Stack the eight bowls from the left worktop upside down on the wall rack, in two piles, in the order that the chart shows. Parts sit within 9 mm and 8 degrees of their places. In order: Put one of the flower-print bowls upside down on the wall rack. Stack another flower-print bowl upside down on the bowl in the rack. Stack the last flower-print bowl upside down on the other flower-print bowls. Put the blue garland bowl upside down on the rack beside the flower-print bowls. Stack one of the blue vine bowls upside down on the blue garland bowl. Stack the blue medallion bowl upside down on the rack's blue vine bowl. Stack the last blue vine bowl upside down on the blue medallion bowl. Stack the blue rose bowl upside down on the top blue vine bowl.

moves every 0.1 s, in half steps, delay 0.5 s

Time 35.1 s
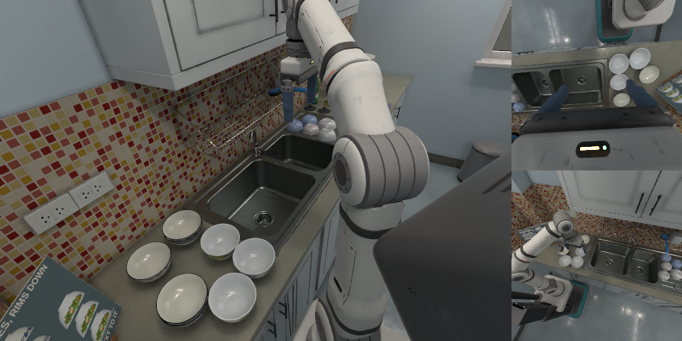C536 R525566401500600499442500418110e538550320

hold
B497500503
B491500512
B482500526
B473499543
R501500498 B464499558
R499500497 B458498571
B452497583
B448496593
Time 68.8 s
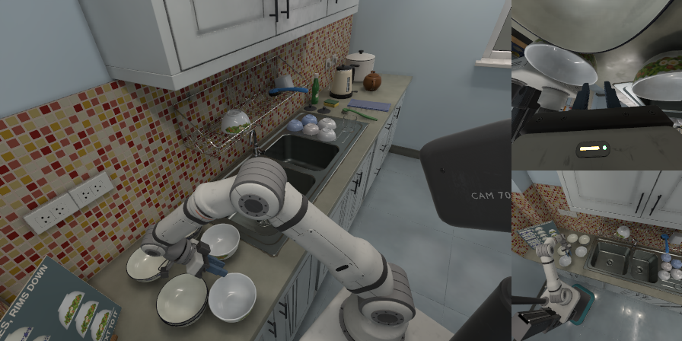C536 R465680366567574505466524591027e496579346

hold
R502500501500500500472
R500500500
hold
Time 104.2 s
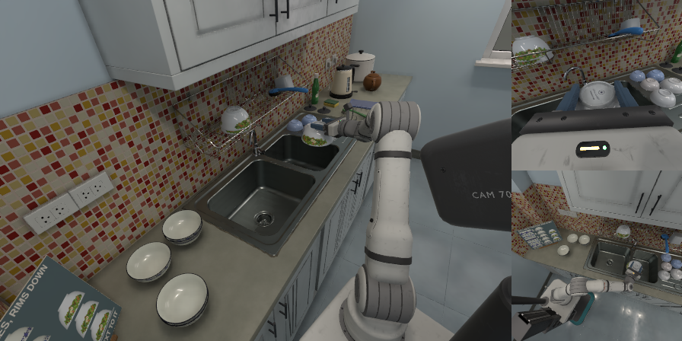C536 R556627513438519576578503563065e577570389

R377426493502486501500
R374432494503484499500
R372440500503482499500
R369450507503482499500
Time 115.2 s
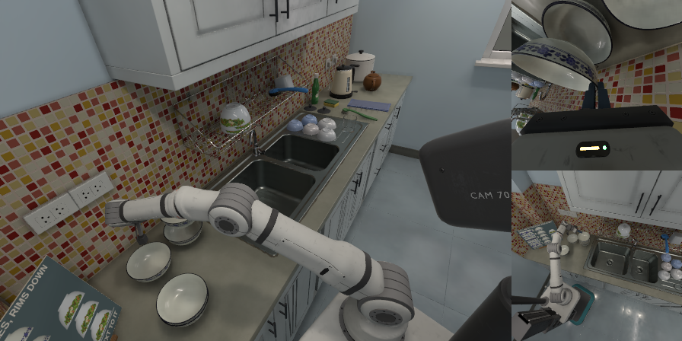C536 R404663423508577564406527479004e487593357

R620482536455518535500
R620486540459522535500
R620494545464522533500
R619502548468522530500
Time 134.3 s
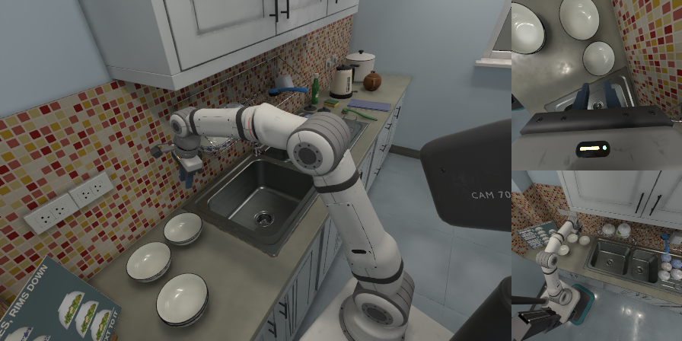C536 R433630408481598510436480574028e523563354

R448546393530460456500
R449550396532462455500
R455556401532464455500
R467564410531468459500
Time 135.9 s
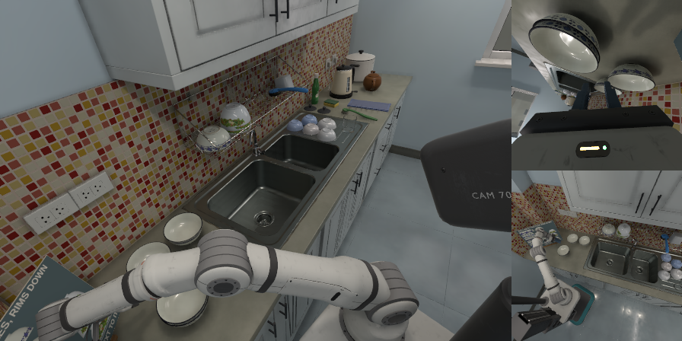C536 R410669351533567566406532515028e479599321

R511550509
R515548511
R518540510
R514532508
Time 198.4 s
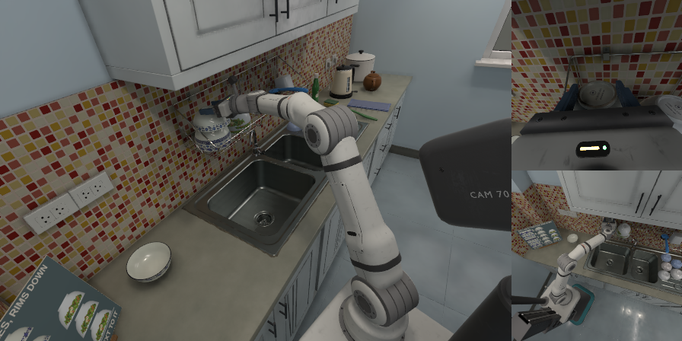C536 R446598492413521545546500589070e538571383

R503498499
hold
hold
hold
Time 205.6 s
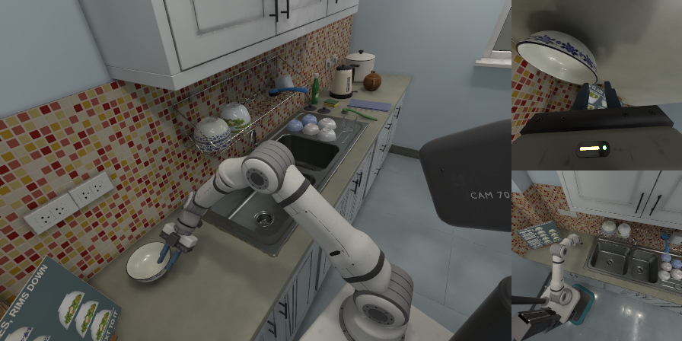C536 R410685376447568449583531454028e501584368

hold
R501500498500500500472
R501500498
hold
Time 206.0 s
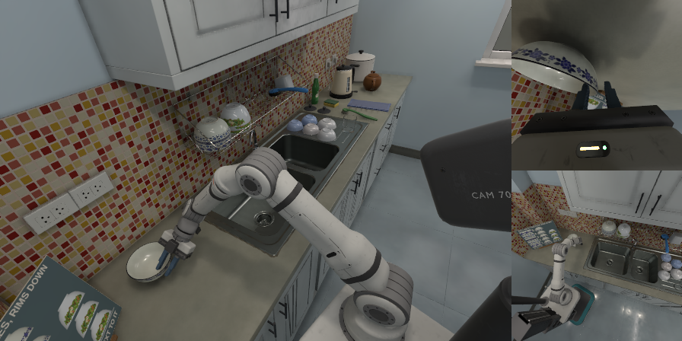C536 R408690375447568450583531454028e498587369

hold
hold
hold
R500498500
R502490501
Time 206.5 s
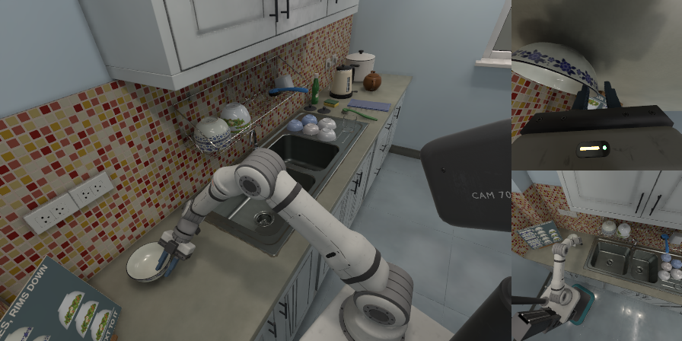C536 R408691375447568450583531454020e498587369

R502480501
R500466500
R500458500
R500458500
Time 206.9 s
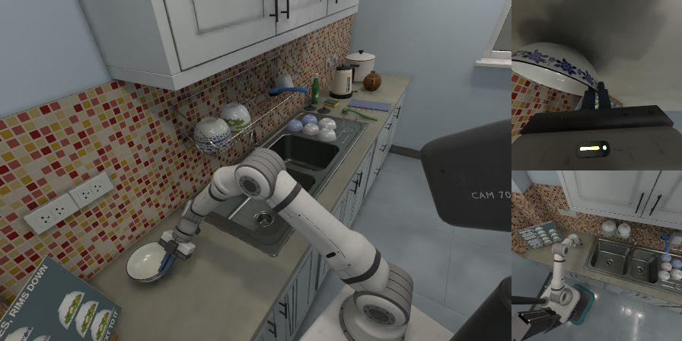C536 R408690375447568450583531454005e498587369

R500466500
R500480500
hold
hold
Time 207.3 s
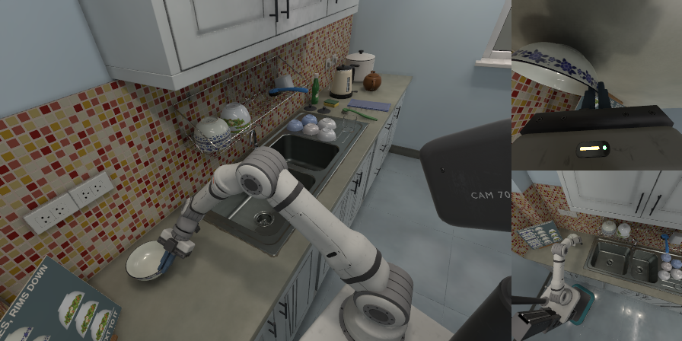C536 R408686375447568449583530453005e500584368

R507482505497500501500
R519466512492502499500
R542460529480508496500
R564462543466512492500
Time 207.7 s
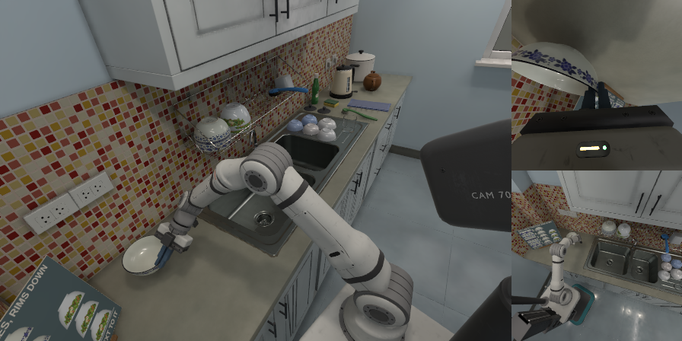C536 R408680375447568449583530454005e502582367

R586466558456516492500
R599468568449520493500
R605468575445524496500
R604468577444524498500
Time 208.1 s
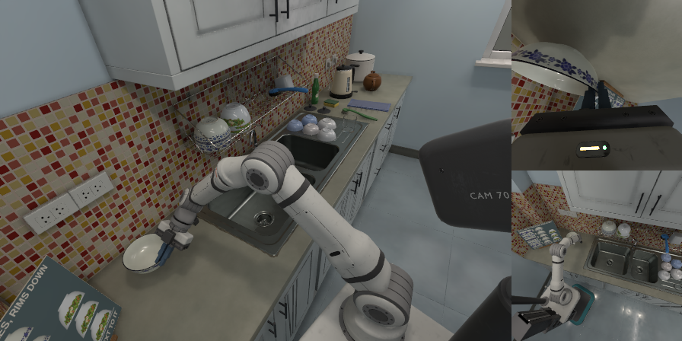C536 R410676377447567447583527451005e505580369

R602468578446524499500
R603468581447526501500
R603468581448528504500
R604470581450530505500
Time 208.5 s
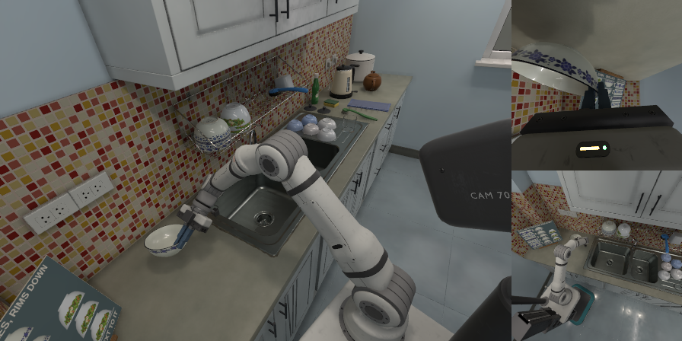C536 R429669390443550435576502435005e515580380

R604472583455530505500
R604476581456530505500
R606480582456530507500
R609486581457530508500
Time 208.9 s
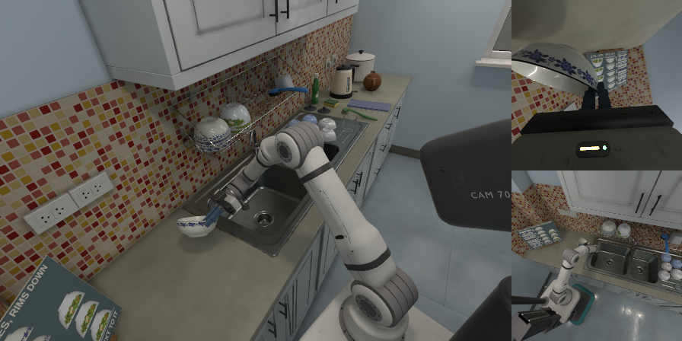C536 R450663406430524432563474426005e528582392

R610490579458530506500
R610492577458530506500
R613496576460530507500
R616500575459530509500
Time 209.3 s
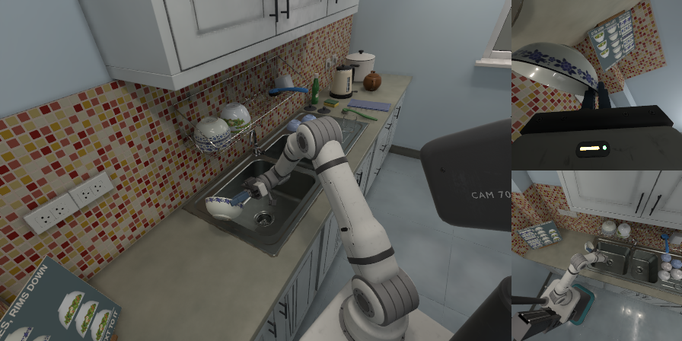C536 R472657424416500446547451427005e543585401

R617504574459530509500
R617506572459530511500
R620508571460530513500
R621512569459530515500
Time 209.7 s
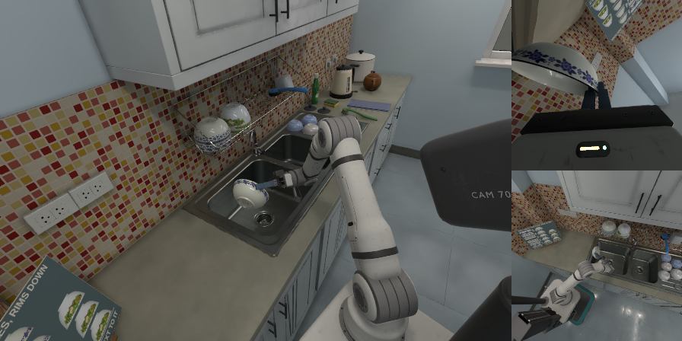C536 R496655441406484469534431436005e559588408

R621514569458530517500
R621516567459528520500
R623518568462528523500
R623520568463528526500
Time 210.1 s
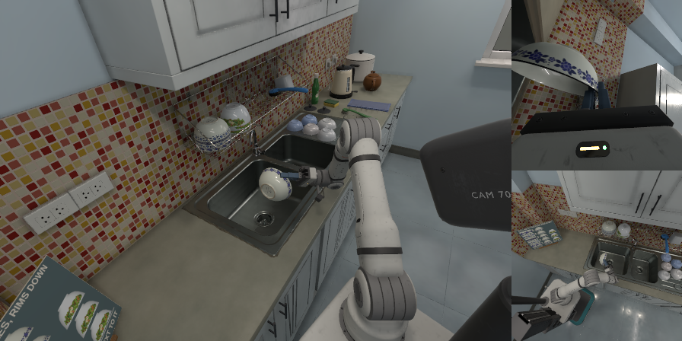C536 R521656456404472496526416453005e575593411

R623520568463526530500
R623520568465524535500
R625520568468524539500
R625520568471524542500
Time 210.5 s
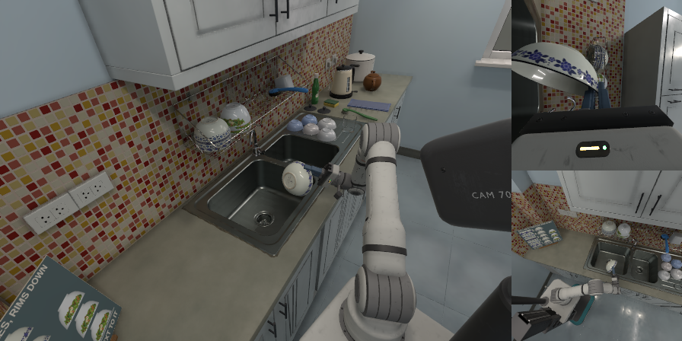C536 R547660471410464526529408473005e589600412

R626520567477522549500
R626524567481520555500
R625532564486518559500
R621540558491516561500
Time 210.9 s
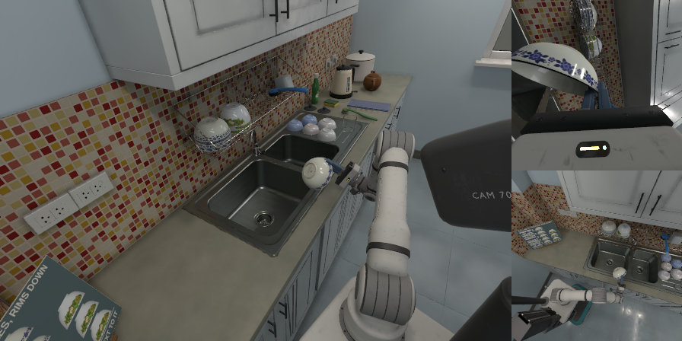C536 R573664485426456551546412490005e601609414

R605552549498512560500
R585562540505508554500
R555568530506504542500
R527568518505502528500
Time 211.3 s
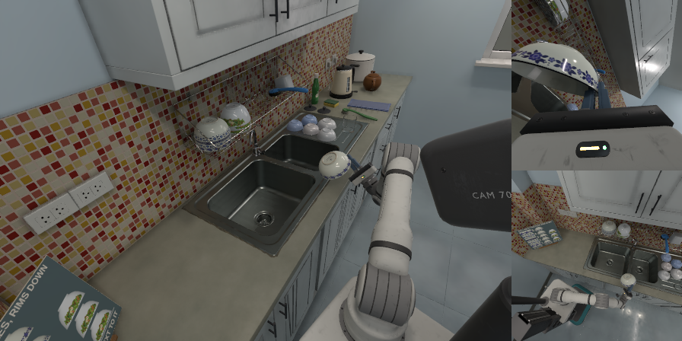C536 R600669499454444569573432494005e607624416

R506556511502502516500
R495542507
R494520504
hold
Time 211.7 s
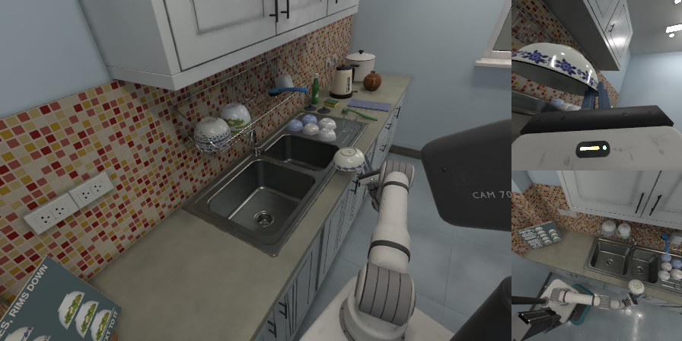C536 R622681509484431571593466488005e608646420

hold
R500496500501500503500
R500498500
hold
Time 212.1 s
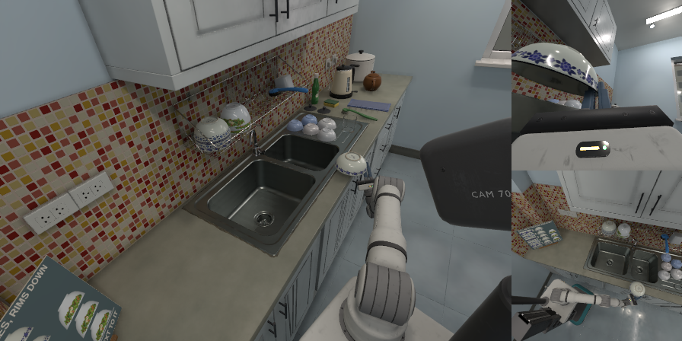C536 R623692510491429570596475486005e606657420

hold
R497506501
R497516503498500499500
R497524503
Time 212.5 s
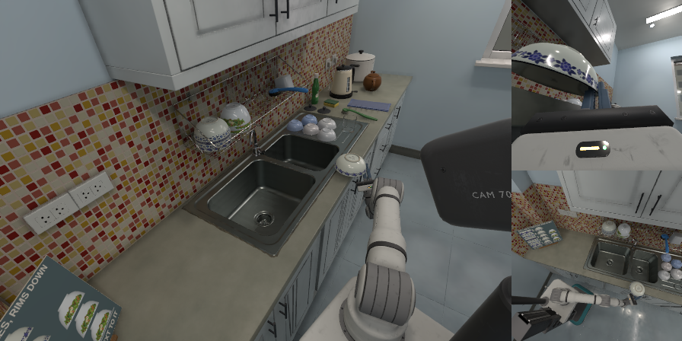C536 R623692511492429570596475486005e606657421

R497522503
R495514502
R497510501498500499517
hold
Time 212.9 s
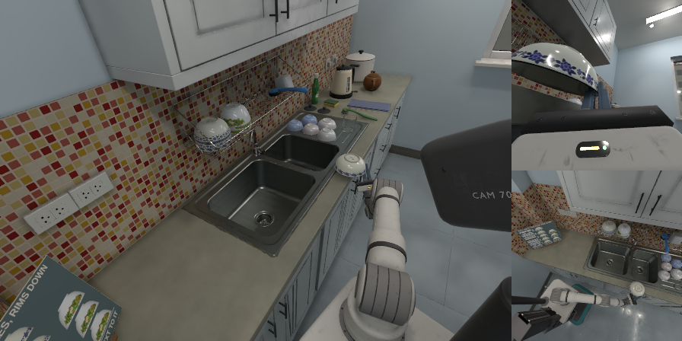C536 R623694511491430571596475487005e606659421

hold
R500500500
hold
hold
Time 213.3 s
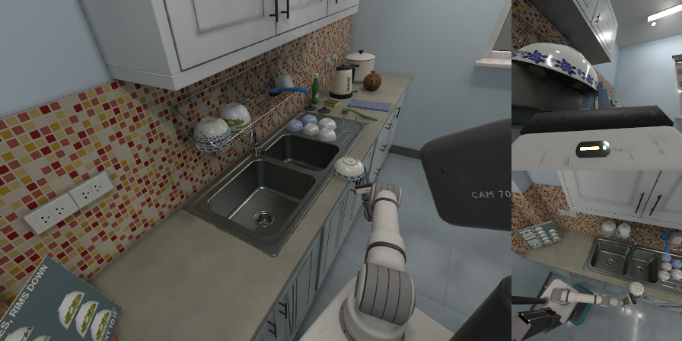C536 R622698511491430571596474487005e605662420

R500502500
R502510496
R505524489
R510536482500498500500
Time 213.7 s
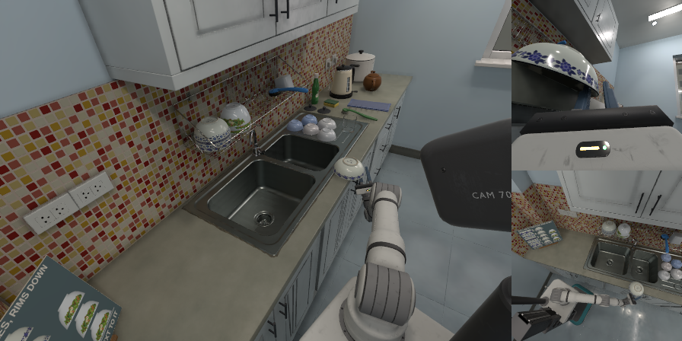C536 R622698511491431571596474487022e605662420

R517544475496498500500
R538532466487492501500
R553514457478486501500
R547486451466476503500
R522464448455466505540
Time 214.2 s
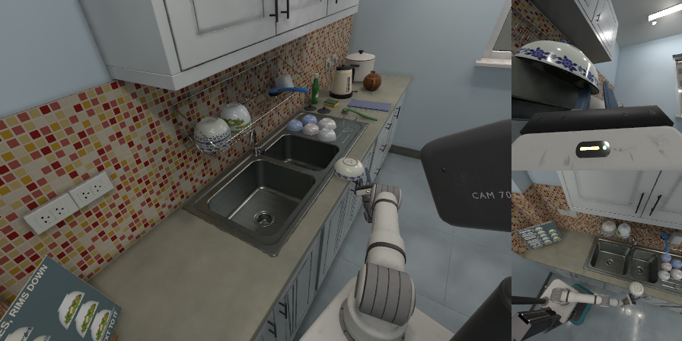C536 R623701510491431571596474487022e606666419

R493446451450462505540
R470438459447464506540
R449432476444468504540
R439430491442472504540
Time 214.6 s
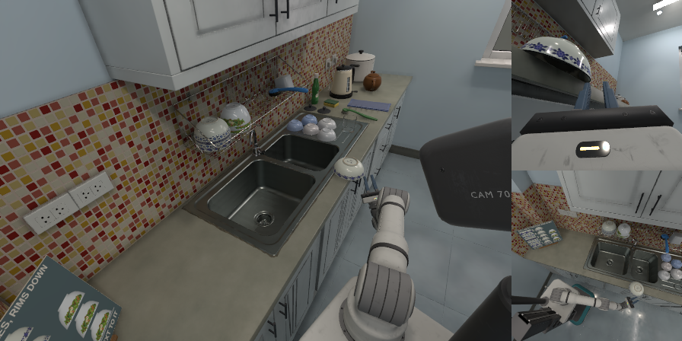C536 R631707502486439578597474497022e617658415

R438434504445480501540
R441444516452488499540
R449458528463494500533
R458474537475498498500
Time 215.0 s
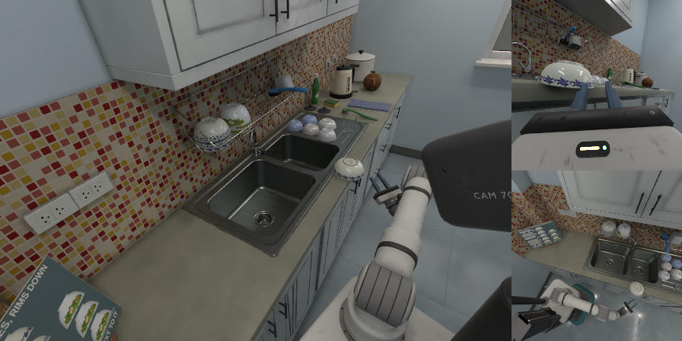C536 R628696493466469589594484530040e623625407

R470488535486500498500
R480494526
R489498515
R498500506
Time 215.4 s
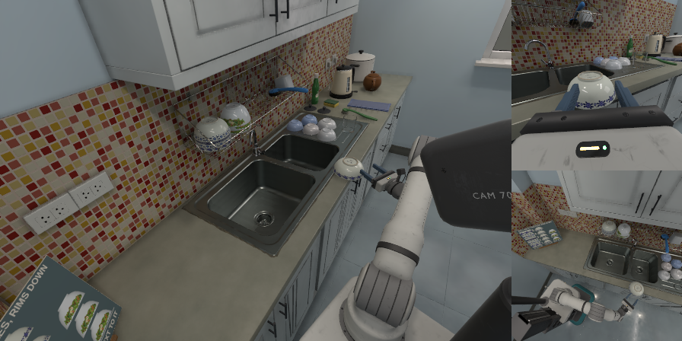C536 R616683494455503589589499545076e613600401

hold
hold
R493506512
R485512526
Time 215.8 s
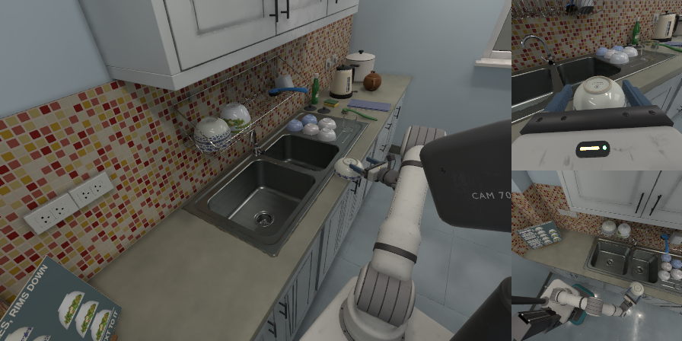C536 R610680501455511589589502545095e609597402

R479516539
R480514542
R482512536
R486510527
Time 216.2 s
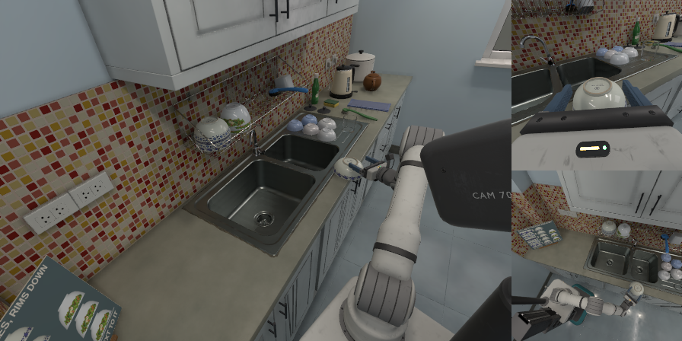C536 R610681502455511589589502545095e608598403

R493506517
R496504509
R496502505
hold
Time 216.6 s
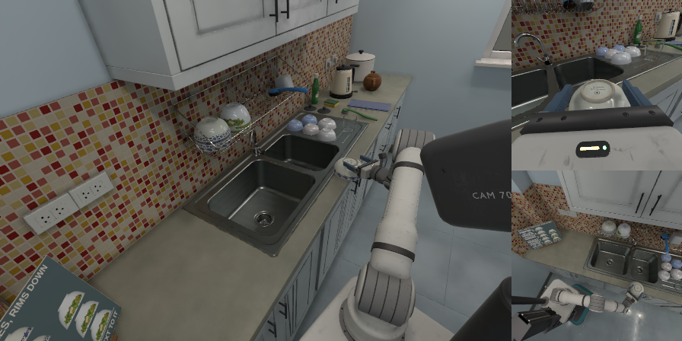C536 R605684510455511589589502545095e606603408

R500500500
R503500499500500500464
hold
hold
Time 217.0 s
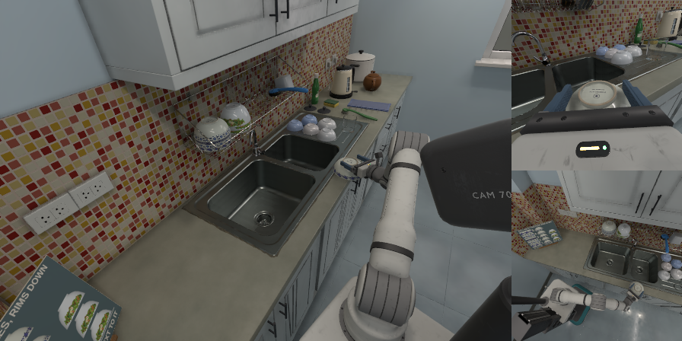C536 R604685512455511589589502545095e605605409

hold
hold
hold
R498498499
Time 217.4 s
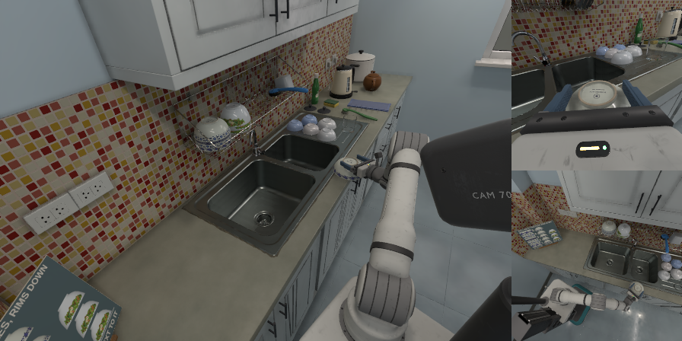C536 R604685512455511589589502545087e605605409

R497494501
R497484501
R495472502
R490466502
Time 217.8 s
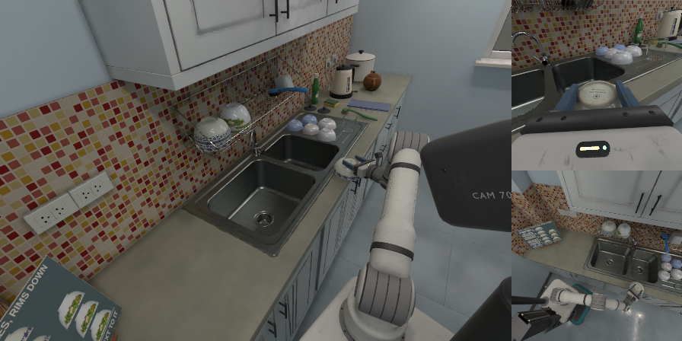C536 R604685512455511589589502545070e605605409

R488470502
R490476502
R494486499
hold
hold
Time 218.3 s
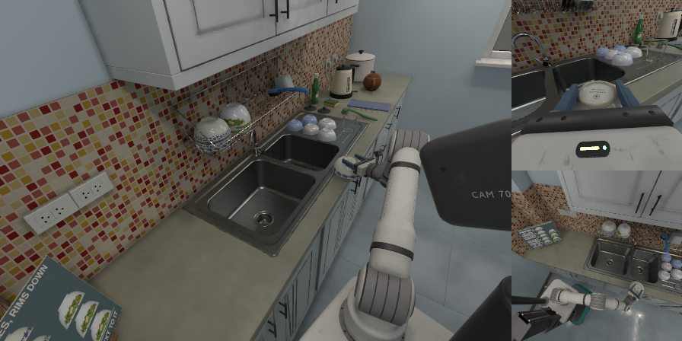C536 R603682513455511589589502545070e603601408

hold
R490482498
R477462497
R459440494500496500500
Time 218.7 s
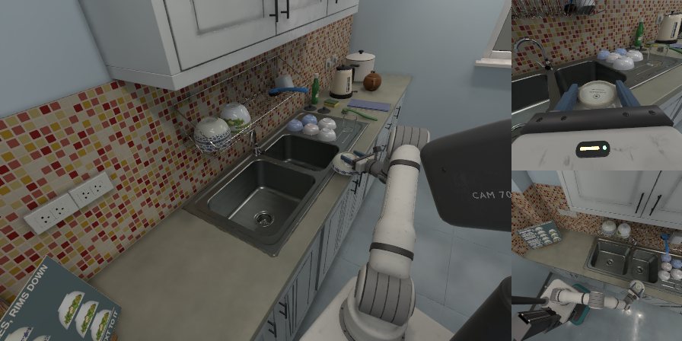C536 R602678513455511589589502545070e602599407

R443426491500492500500
R426414486499488502500
R408406481499486502500
R400406479500484500500
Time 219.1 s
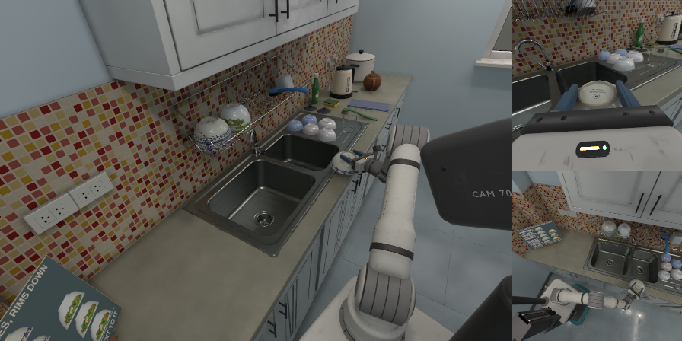C536 R599674513455511589589502545070e600596406

R396410478500484500500
R395412477500484500500
R395410475498484499500
R395410475498484499500
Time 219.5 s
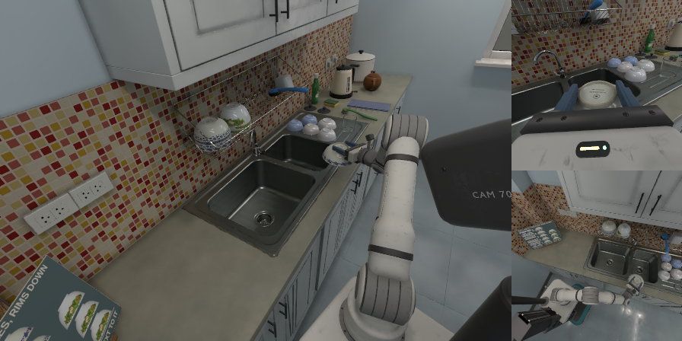C536 R584657510449512585586503551070e591583399

R395412477500486500500
R395414477500486500500
R395414475500488500500
R394414472500488500500
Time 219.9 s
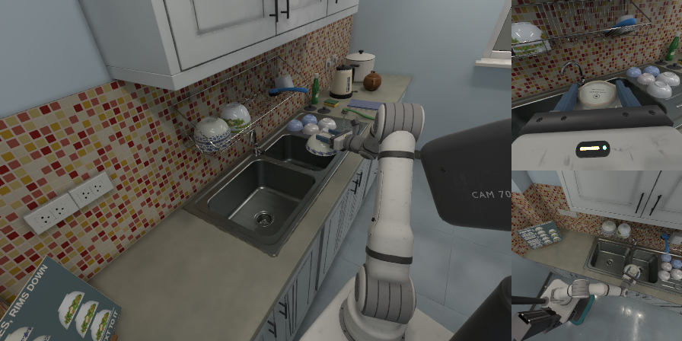C536 R562638505439513579579503561070e580571389

R393418472500488500500
R391422471500488500500
R390424468503486499500
R385430464503484499500
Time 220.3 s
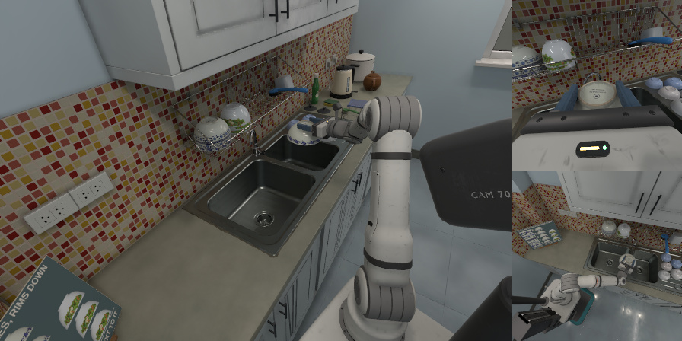C536 R540620500432514572573504568070e571563379

R381438462502484501500
R379448464500482500500
R376454465501482498500
R373462467502482496500
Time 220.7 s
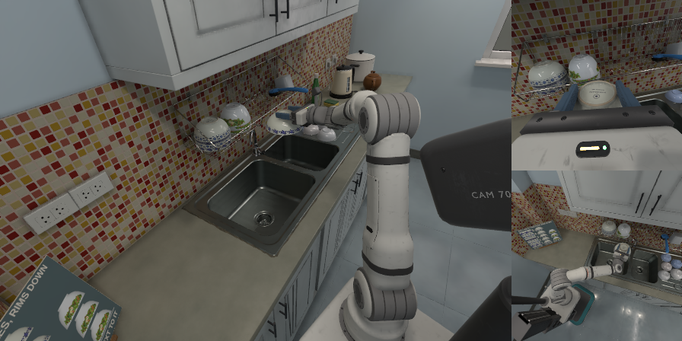C536 R516604494426514566567503574070e563559370

R369468475502482496500
R371476491501484498500
R376486510500488500500
R391498527502492501500
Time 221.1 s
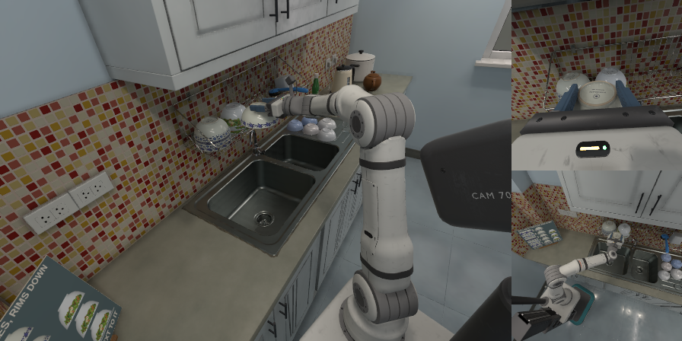C536 R490592487419515556557502582070e557557366

R407510539502496501500
R433530539
R454546531
R478554517
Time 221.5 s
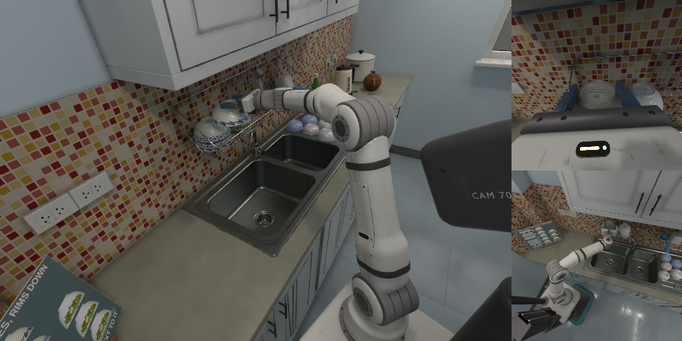C536 R463587484413516547547501588070e548561372

R494554508
R501544503
R502532501
R503518499
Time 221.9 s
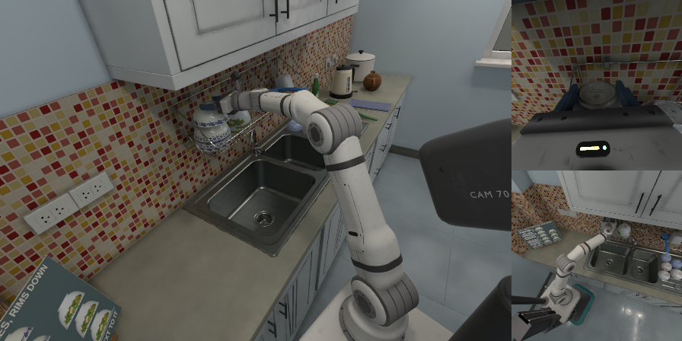C536 R447593491412516545546500589070e539569382

hold
hold
hold
hold
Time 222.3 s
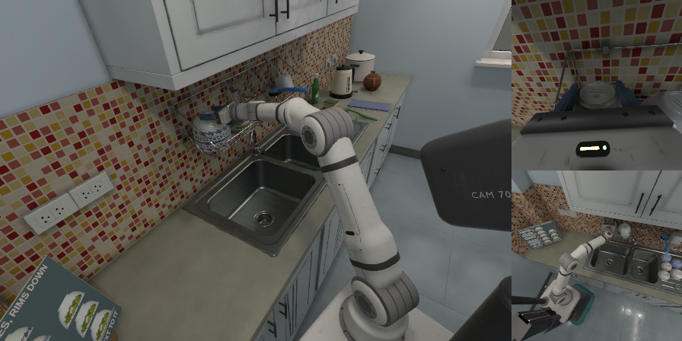C536 R446603493412516545546500589070e537571384

hold
R501496498
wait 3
R501498498500500500519
hold
hold
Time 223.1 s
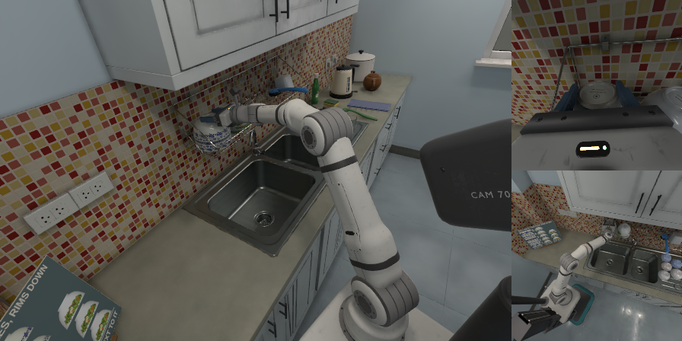C536 R446603492412516545546500589070e538571385

hold
hold
hold
R510498496
R527492488
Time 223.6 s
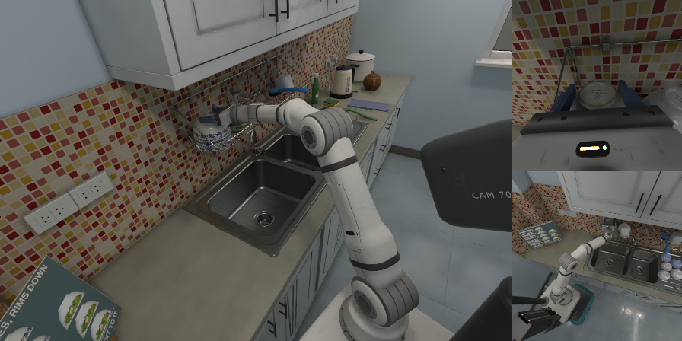C536 R446603492412516545546500589089e538571384

R551482476
R576474465
R593470455
R604468449
R600472449
